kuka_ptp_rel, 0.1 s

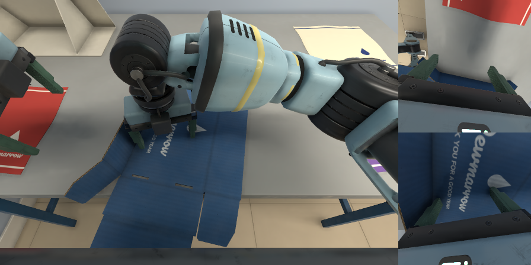R joints 117 1 -79 92 -99 101 75, 451 73 15, 0 0 -100, 25 -97 0, 105. L joints 136 64 -78 131 98 -99 -24, 426 269 121, 17 0 -99, 99 -3 17, 110. Torso joints 257. Base. Head 0 56. Camera 229 0 364, 56 0 -83, 0 -100 0

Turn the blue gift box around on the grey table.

R: PTP_REL {A1 -0.02, A2 -0.25, A3 0.13, A4 -0.95, A5 -0.35, A6 -0.01, A7 3.12}
R: GRIP(105.3)
